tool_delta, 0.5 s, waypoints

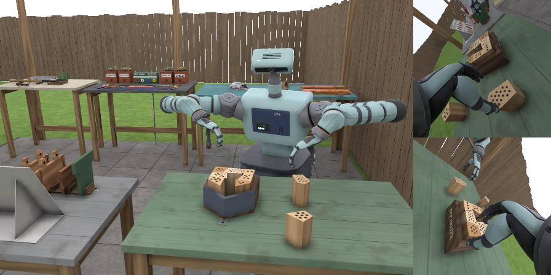R 26 475 1411, 16 97 -21, 60 -26 -76, 52, tips 13 7 104, 18 72 105, 3 71 105. L 353 508 1261, 0 100 0, 99 0 13, 66, tips 12 0 105, 18 -79 106, 3 -79 105. Base. Camera 1491, 0 30 95, 100 2 0

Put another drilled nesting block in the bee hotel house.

R500500500500500500501t500499500i500500500m500500500 L500500538500500500502t500501500i500499500m500499500 B500500500
